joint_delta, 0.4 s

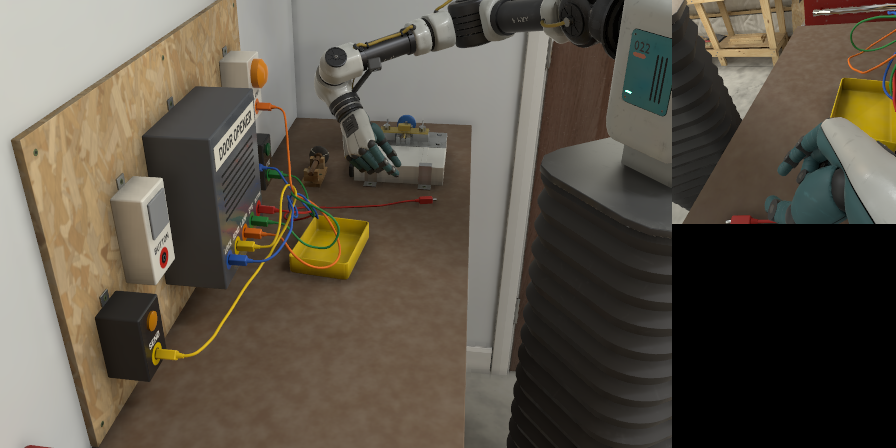R joints -10 77 86 126 -93 -46, 246 -438 95, -60 34 -73, 57 82 -9, 12, tips 14 28 124, 15 66 125, 6 44 74, -10 40 66, -22 39 59. Torso joints 388. Base. Camera 881 722 700, -35 -80 -49, -91 41 -2

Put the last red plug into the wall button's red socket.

R492458502436450343500t500500500i500500499m500500500l500500500 B500500500
